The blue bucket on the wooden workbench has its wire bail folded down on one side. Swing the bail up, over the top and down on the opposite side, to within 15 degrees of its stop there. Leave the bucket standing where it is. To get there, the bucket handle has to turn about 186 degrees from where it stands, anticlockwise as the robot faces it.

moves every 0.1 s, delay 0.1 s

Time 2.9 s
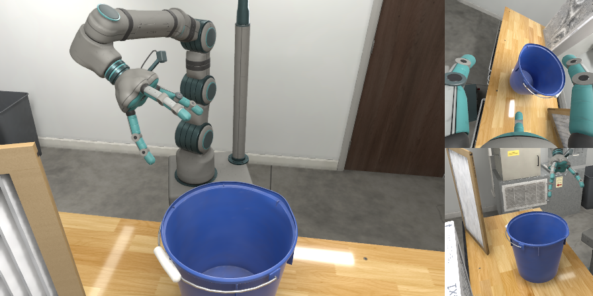C532 R473605438573560467459501409185t500394679i591553679m409553679e481578547

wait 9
Rt500501500i499500500m501500500
R500500498501501500500t500512500i490494500m510494500
R501500495502503500500
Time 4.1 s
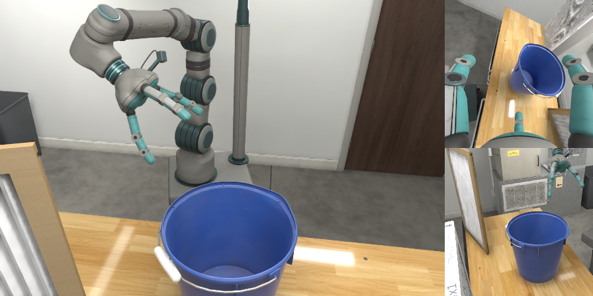C532 R473605437573560467457502410178t500401679i585549680m415549680e481578547

R502499489503508500500t500511499i491495499m509495499
R502499483505512500500t500507499i491495499m509495499
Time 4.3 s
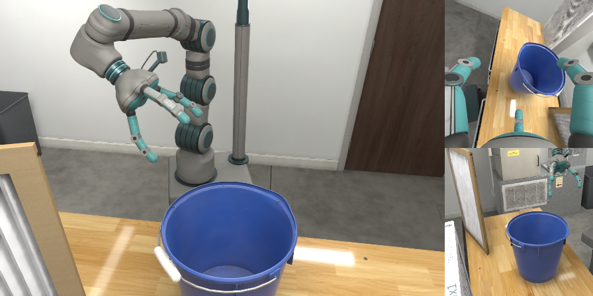C532 R474605434570561464451505413166t500408679i580546679m420546679e481578548

R502500479507515500500t500506500i491495500m509495500
R503501476508517499500t500506500i496497500m504497500
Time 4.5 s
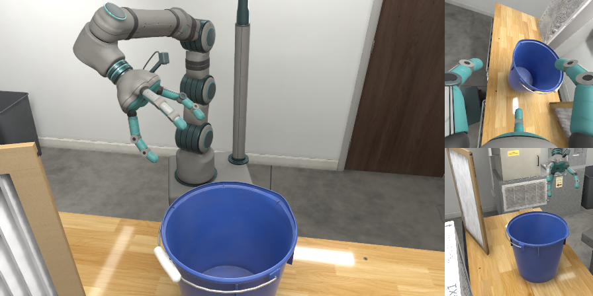C532 R474605430567563461444509418156t500411679i575544679m425544679e480578548

R503501476508518500500t500506500i497498500m503498500
R503501475508517500500t500502501i490494501m510494501
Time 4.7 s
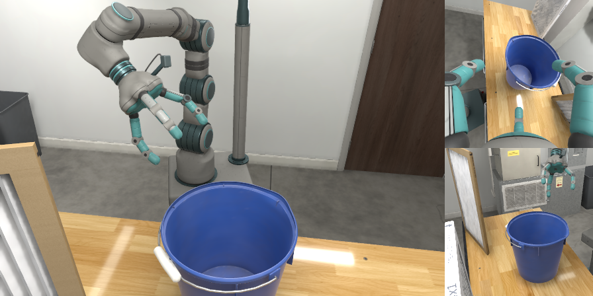C532 R475605423561566456431515429149t500416679i573542679m427542679e479578548

R504501476508517500500t500499500i498499500m502499500
R503502475508518500500t500501500i496498500m504498500
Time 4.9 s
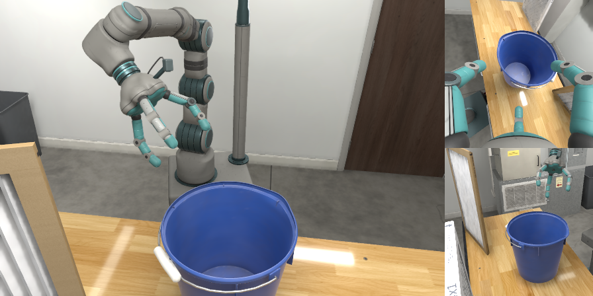C532 R475606419557568454425519437142t500415679i568539679m432539679e478578547

R503502475507518500500i504502499m496502499
R504503475508517500500
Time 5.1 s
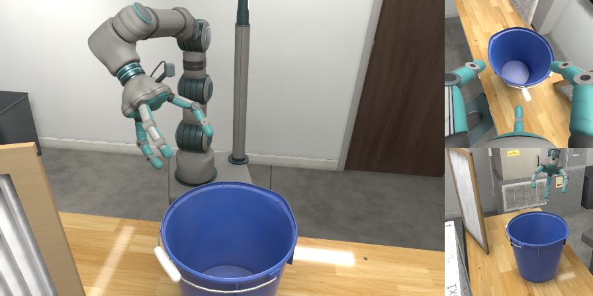C532 R476607412549572450416523452144t500416679i570540679m430540679e477578546

R504502476508517500500i503502500m497502500
R503503475507517500500
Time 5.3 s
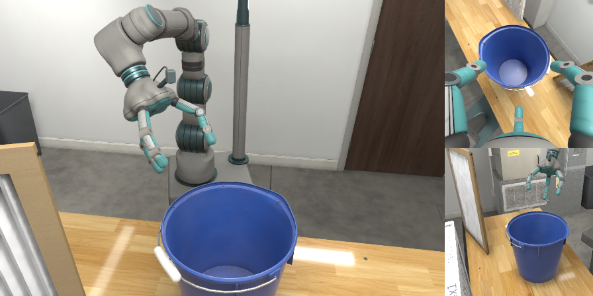C532 R476607407542575449410526464147t500417679i572541679m428541679e476577543

R503504475507517499500
R503504475508517499500
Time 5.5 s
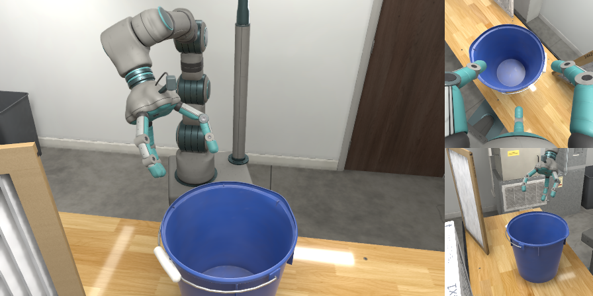C532 R477608402538577449408528474147t500417679i572542679m428542679e475577539

R504504475508517500500
R504505475508517500500
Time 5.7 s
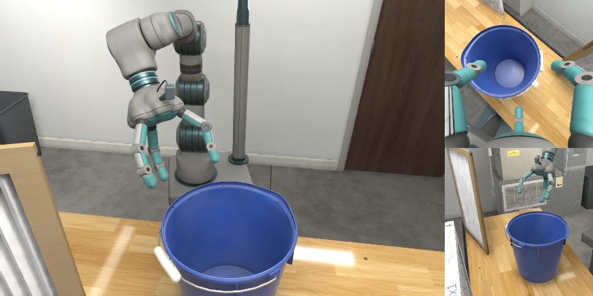C532 R477609395530582450405530492147t500417679i572542679m428542679e475577534

R503505475507517500500
R503505475507517500500
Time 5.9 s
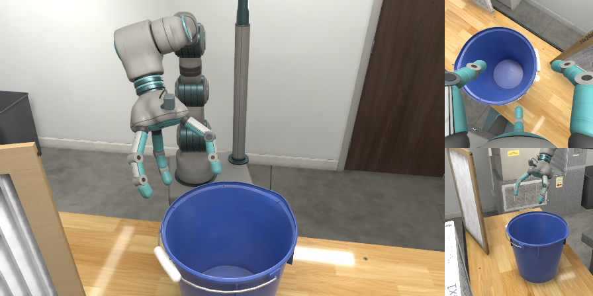C532 R478611390523584452405530506147t500417679i572542679m428542679e475577528

R504505475508517500500
R504506475508517500500
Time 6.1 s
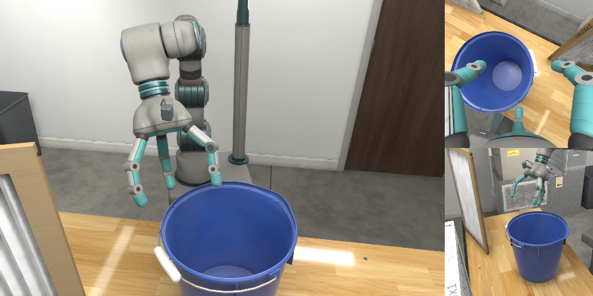C532 R478612386519587454406529517147t500417679i572542679m428542679e476578521

R503506476507516500500
R502506479506514500500
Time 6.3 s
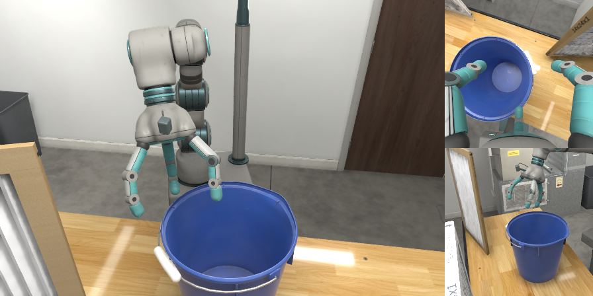C532 R479613381513590457409528530147t500417679i572542679m428542679e477580513

R502505484504511500500
R502503489503507500500
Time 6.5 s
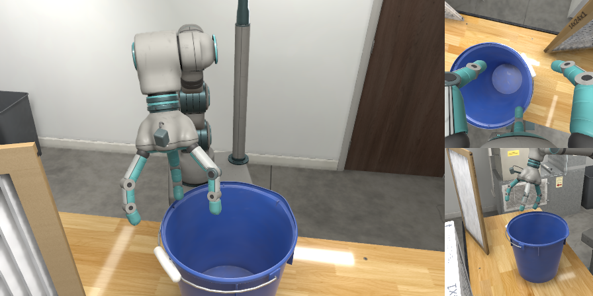C532 R479615377509591460412526541147t500417679i572542679m428542679e478582508

R501501493501504500500
hold
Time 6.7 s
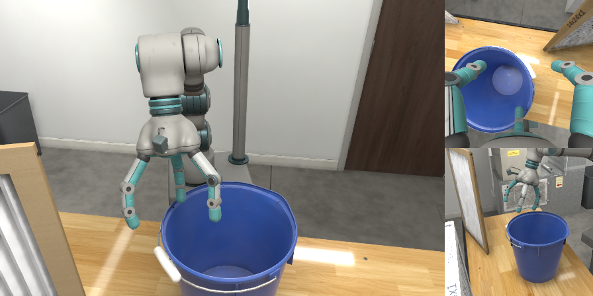C532 R479615375508592461413526543147t500417679i572542679m428542679e478583505

R500499499500501499500
hold
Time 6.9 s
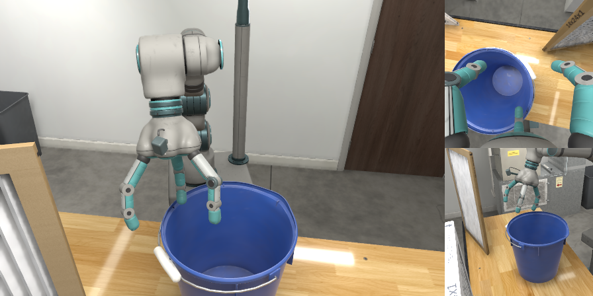C532 R479615375508592461414526543147t500417679i572542679m428542679e478583505

hold
hold
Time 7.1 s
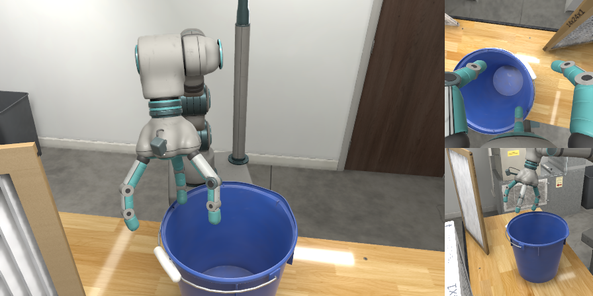C532 R479615375508592461414526544147t500417679i572542679m428542679e478583505

R500505497500499500500t500514500i490494500m510494500
R500511492
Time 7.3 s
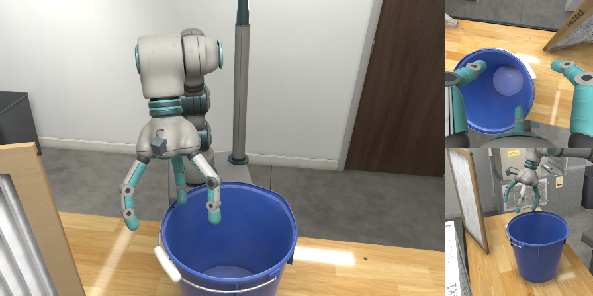C532 R479615375509592461414527543143t500419679i571541679m429541679e478583504

R501522486500499500500i490494500m510494500
R502531483i490494500m510494500
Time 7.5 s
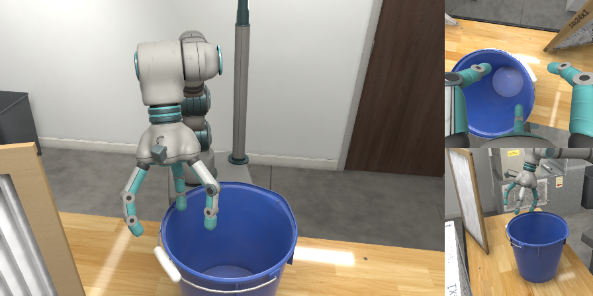C532 R479620372509592461413526542125t500430679i563536679m437536679e479584502

R501538486500499500500i490494500m510494500
R500539492t500503500i490494500m510494500
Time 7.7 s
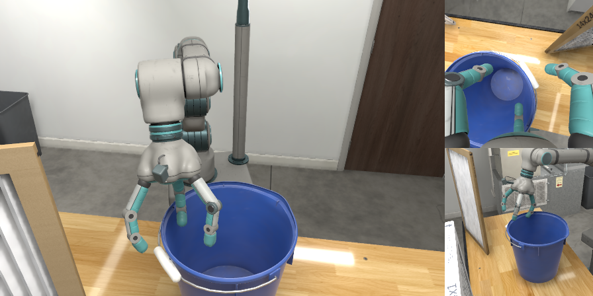C532 R480628368509592462413526542115t500430679i557533679m443533679e479585500

R500539497t500506500i490494500m510494500
R500537500t500511500i490494500m510494500
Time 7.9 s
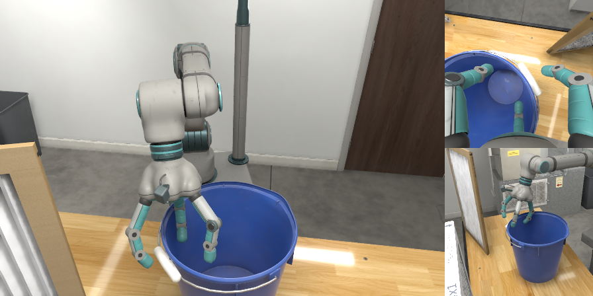C532 R480639368509592462413526542102t500434679i550529679m450529679e479585501

R499533501t500512500i489494500m511494500
R498528502t500512500i489494497m511494497
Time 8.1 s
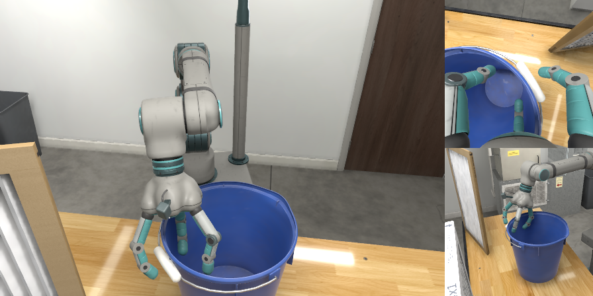C532 R479646368509592461413526542087t500442679i544525679m456525679e478584502

R498518502t500512500i489494492m511494492
R499509502t500512497i490494487m510494487
